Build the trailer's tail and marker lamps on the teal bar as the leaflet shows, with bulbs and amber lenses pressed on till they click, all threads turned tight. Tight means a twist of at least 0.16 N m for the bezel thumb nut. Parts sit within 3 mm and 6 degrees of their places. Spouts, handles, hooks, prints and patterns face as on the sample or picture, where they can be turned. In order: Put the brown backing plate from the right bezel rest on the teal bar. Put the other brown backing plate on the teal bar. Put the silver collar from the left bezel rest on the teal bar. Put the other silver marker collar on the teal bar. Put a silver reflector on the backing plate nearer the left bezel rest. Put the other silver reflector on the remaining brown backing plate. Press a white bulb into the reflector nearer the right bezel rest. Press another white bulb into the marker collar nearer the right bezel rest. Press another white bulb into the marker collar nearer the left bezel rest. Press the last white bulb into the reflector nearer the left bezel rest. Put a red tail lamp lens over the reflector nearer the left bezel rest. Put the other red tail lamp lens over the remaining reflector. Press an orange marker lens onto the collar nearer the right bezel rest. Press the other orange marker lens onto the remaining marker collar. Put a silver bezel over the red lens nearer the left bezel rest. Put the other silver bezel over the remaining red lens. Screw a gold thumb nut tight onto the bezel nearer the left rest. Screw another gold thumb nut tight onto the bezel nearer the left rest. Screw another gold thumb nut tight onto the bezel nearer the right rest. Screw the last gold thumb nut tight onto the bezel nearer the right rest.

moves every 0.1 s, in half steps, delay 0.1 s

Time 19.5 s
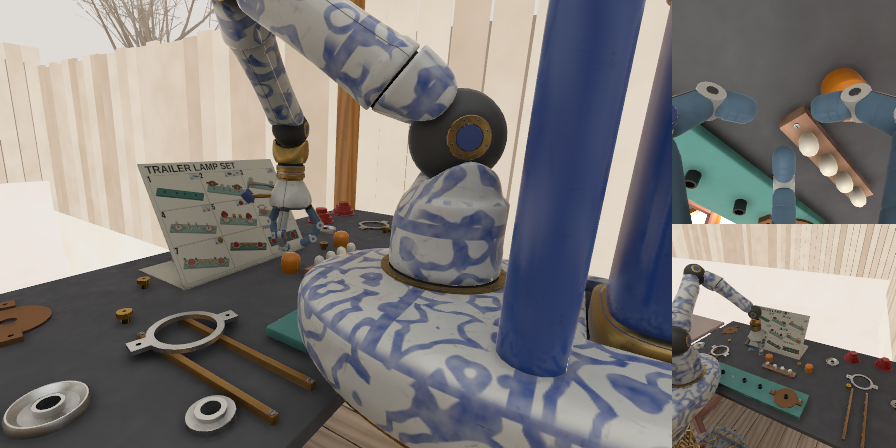C514 R478560438500600500519500598042t500471632i525514633m475515633e469450372

hold
hold
R481494486500496500500
R457488470500490500500
R425482448500482500500
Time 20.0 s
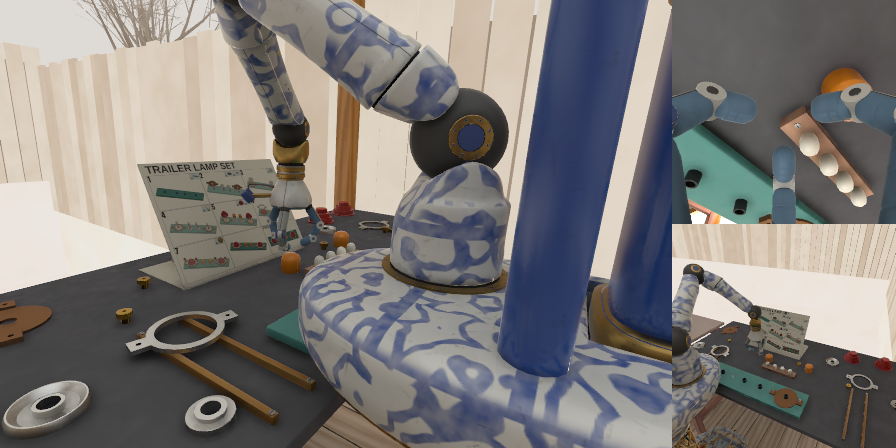C514 R476559437500600500517500598042t500471632i525514633m475515633e469450368

R400478432500476500500e500496424
R387476421500470500500e500500420
R382478416500466500500e503504428
R380484418498464500500e502508440
R380490418498462502500e497516449
